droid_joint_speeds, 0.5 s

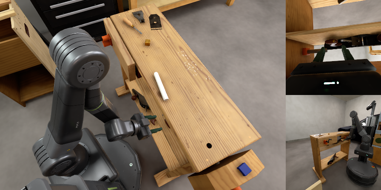R joints 91 40 131 17 -50 -3, -63 -407 689, -24 -81 -53, 96 -28 0, 56. Torso joints 234. Camera -224 -199 1456, 37 -29 -88, -63 -78 -1

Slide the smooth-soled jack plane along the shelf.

[0.06, 0.00, -0.18, -0.03, 0.17, -0.05, 0.49, 0.000]
